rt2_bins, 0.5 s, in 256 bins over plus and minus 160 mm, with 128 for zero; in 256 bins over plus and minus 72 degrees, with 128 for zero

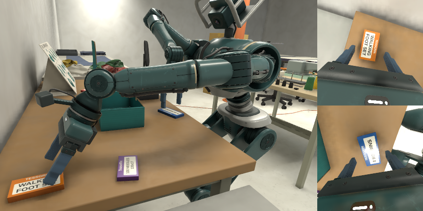R 294 31 51, 0 1 -100, -91 -42 0, 86. L 713 388 47, 55 8 -83, 14 -99 -1, 85. Base. Camera 619 817 319, -31 -90 -31, -95 31 4

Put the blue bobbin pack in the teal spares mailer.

0 128 128 103 128 128 128 55 142 130 107 128 128 128 59 128 128 128
